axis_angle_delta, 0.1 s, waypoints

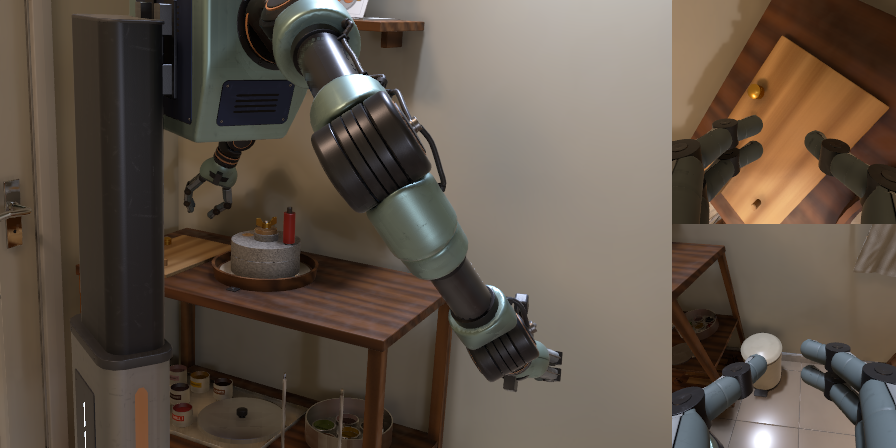R 356 -410 988, 72 51 -47, 61 -79 7, 27, tips 0 -22 145, 12 21 147, -12 21 146. L 302 655 977, -20 44 -88, 84 -39 -38, 33, tips 0 25 145, 12 -25 147, -12 -25 147. Base. Camera -490 -1220 1490, 52 82 -26, 85 -52 5

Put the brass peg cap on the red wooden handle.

right position: 0.0 -0.1 -0.1; rotation: 0.94 0.33 0.00 0.2; gripper: 2.7; thumb: 0.0 0.1 0.0; index: 0.0 -0.1 -0.1; middle: 0.0 0.0 0.0
left position: -2.6 4.9 -2.0; rotation: 0.29 0.29 0.91 8.6; gripper: 3.3; thumb: 0.0 0.0 0.0; index: 0.0 0.0 0.0; middle: 0.0 0.0 0.0
base: 0.0 0.0 0.0
